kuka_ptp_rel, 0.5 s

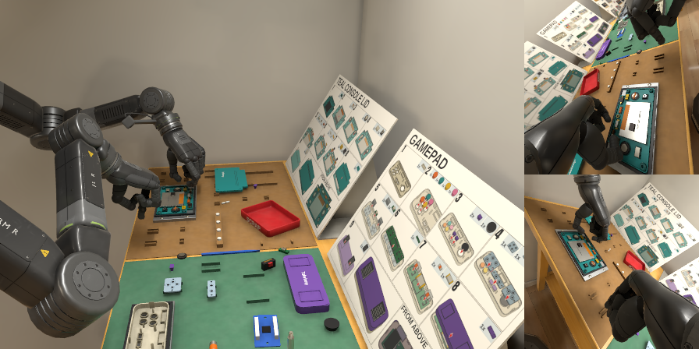R joints 40 15 -64 125 13 -105 59, 356 12 65, 0 0 -100, 98 22 0, 0, tips 21 44 80, 17 47 124, 6 43 74, -10 40 66, -22 38 60. L joints 37 37 -31 94 70 -76 -35, 486 187 34, 0 0 -100, -45 89 0, 14, tips 17 -27 106, 17 -68 107, 7 -43 74, -10 -40 66, -22 -39 59. Torso joints 332. Base. Camera 279 -889 538, 33 85 -41, 93 -36 -1

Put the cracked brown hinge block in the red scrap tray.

L: PTP_REL {A1 7.63, A2 -3.83, A3 -3.05, A4 -13.87, A5 8.86, A6 -8.50, A7 -24.04}
